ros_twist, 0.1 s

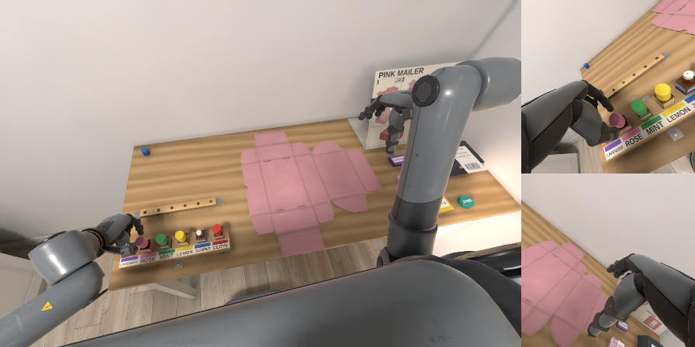R 436 -381 321, 0 0 -100, 100 0 0, 96, tips 17 -13 122, 29 106 123, 6 107 125, -18 107 121. L 371 287 106, -10 -1 -100, -100 2 9, 17, tips 17 -23 123, 26 -70 125, 6 -44 75, -13 -40 67. Base. Camera 119 -15 711, 54 -12 -83, -21 -98 0

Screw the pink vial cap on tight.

right_twist: {linear: {x: 0.000, y: 0.000, z: 0.000}, angular: {x: 0.00, y: 0.00, z: 0.00}}
right_gripper: {position: 0.096}
right_thumb: {thumb_x: 0.000, thumb_y: 0.000, thumb_z: 0.000}
right_index: {index_x: 0.000, index_y: 0.000, index_z: 0.000}
right_middle: {middle_x: 0.000, middle_y: 0.000, middle_z: 0.000}
right_ring: {ring_x: 0.000, ring_y: 0.000, ring_z: 0.000}
left_twist: {linear: {x: -0.006, y: -0.003, z: -0.003}, angular: {x: 0.01, y: -0.02, z: 2.06}}
left_gripper: {position: 0.018}
left_thumb: {thumb_x: 0.000, thumb_y: 0.000, thumb_z: 0.000}
left_index: {index_x: 0.000, index_y: 0.000, index_z: 0.000}
left_middle: {middle_x: 0.000, middle_y: 0.000, middle_z: 0.000}
left_ring: {ring_x: 0.000, ring_y: 0.000, ring_z: 0.000}
cmd_vel: {linear: {x: 0.000, y: 0.000}, angular: {z: 0.00}}
